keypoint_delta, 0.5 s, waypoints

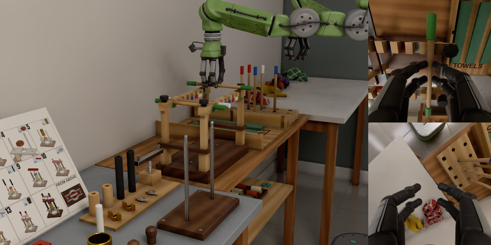R 537 263 2132, -3 100 -2, -90 -4 -44, 33, tips 18 -25 147, 18 25 147, -18 24 146, -18 -25 147. L 97 280 1552, 0 100 0, 48 0 88, 6, tips 18 12 146, 18 -11 146, -18 -11 146, -18 12 147. Base. Camera 1301, 0 26 96, 100 2 0

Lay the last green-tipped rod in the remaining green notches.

R500500500496500498504500502t500499500i500500500m500499501r500501500 L501500502496500494502500505t500488495i500518492m500517492r500481491 B500500500
